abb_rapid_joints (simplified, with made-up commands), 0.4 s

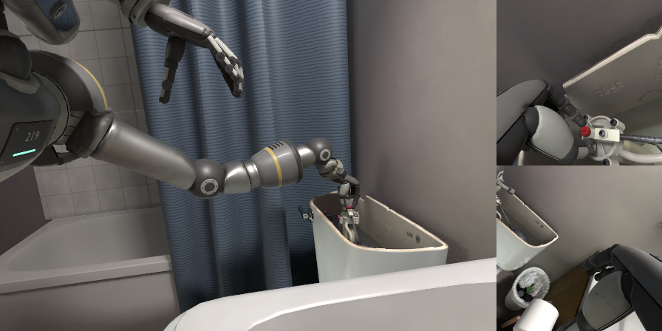R joints 158 18 -74 130 -91 106 -70, 525 28 1037, 0 0 -100, 100 0 0, 81, tips 13 -10 103, 18 89 104, 3 90 105, -11 90 102, -24 88 86. L joints 90 21 -2 50 6 -63 12, 890 414 698, -1 4 -100, -92 -38 -1, 9, tips 13 -24 105, 13 -54 106, 5 -38 60, -8 -34 53, -18 -32 48. Torso joints 75. Camera 545 -427 1017, 8 98 -19, 99 -10 -10
T_ROB_R: MoveAbsJ [158.0,18.5,-74.4,129.6,-90.6,106.0,-70.4], v10, fine, tool0;
T_ROB_R: g_MoveTo 80.6;
T_ROB_R: Set_thumb [12.5,-10.3,103.3];
T_ROB_R: Set_index [17.8,89.0,104.3];
T_ROB_R: Set_middle [3.3,89.6,105.3];
T_ROB_R: Set_ring [-10.6,89.9,102.2];
T_ROB_R: Set_little [-23.7,87.8,85.8];
T_ROB_L: MoveAbsJ [90.0,20.6,-1.8,50.4,5.9,-63.1,11.6], v10, fine, tool0;
T_ROB_L: g_MoveTo 9.2;
T_ROB_L: Set_thumb [12.7,-24.2,104.6];
T_ROB_L: Set_index [12.8,-54.4,105.8];
T_ROB_L: Set_middle [5.4,-37.6,59.9];
T_ROB_L: Set_ring [-7.9,-34.1,53.0];
T_ROB_L: Set_little [-18.0,-32.0,48.3];
Set_torso [74.7];

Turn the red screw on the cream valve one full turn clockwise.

T_ROB_L: MoveAbsJ [90.2,19.6,-1.0,50.2,1.7,-64.3,20.1], v10, fine, tool0;
T_ROB_L: g_MoveTo 8.8;
T_ROB_L: Set_thumb [12.7,-24.3,104.2];
T_ROB_L: Set_index [12.1,-54.6,105.8];
T_ROB_L: Set_middle [5.2,-37.8,60.9];
T_ROB_L: Set_ring [-7.9,-34.0,55.6];
T_ROB_L: Set_little [-18.0,-32.0,49.2];
